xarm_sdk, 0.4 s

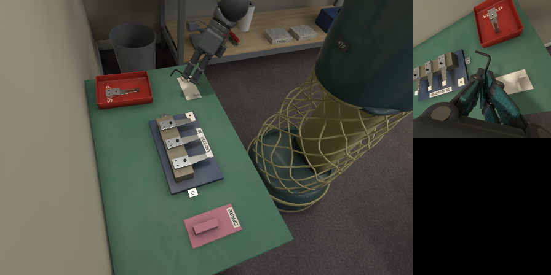R 703 -42 96, 52 19 -83, -43 -79 -44, 3. Camera 891 522 605, -26 -52 -81, -95 30 11
arm.set_servo_cartesian([703.3, -41.6, 96.3, -151.9, -19.1, -38.3])
arm.set_gripper_position(24)

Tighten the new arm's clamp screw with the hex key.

arm.set_servo_cartesian([732.5, -4.2, 116.1, -165.8, -37.4, 9.9])
arm.set_gripper_position(3)
